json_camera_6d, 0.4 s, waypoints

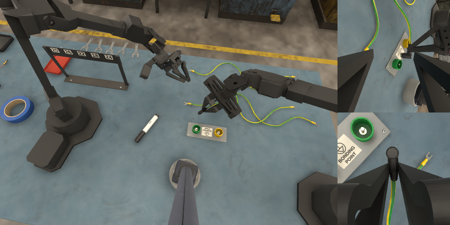R 136 -14 656, -41 40 82, -58 -81 11, 9. L 59 -121 669, 66 69 28, 30 9 -95, 44. Camera 648, 0 -46 -89
{"right": {"position": [0.136, -0.014, 0.656], "rotation": [-0.705, 0.427, -0.566, -0.577, -0.809, 0.109], "gripper": 0.009}, "left": {"position": [0.059, -0.121, 0.669], "rotation": [0.685, -0.714, 0.146, 0.301, 0.094, -0.949], "gripper": 0.044}}

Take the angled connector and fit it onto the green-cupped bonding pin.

{"right": {"position": [0.128, 0.021, 0.644], "rotation": [-0.713, 0.382, -0.588, -0.627, -0.722, 0.292], "gripper": 0.000}, "left": {"position": [0.059, -0.121, 0.669], "rotation": [0.684, -0.714, 0.148, 0.301, 0.093, -0.949], "gripper": 0.044}}
